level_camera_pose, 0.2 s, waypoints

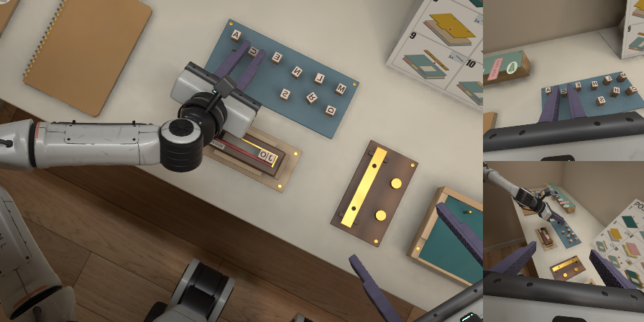R 221 1051 -19, -42 59 69, 86 1 51, 128. L 20 1252 283, 40 64 66, 86 0 -52, 18. Base. Camera 1303, 0 100 8, 100 0 0
R555763245458559569586501551128 L505813321540564566586500448018 B500500500

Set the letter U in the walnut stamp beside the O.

L506815321540564566586500448018
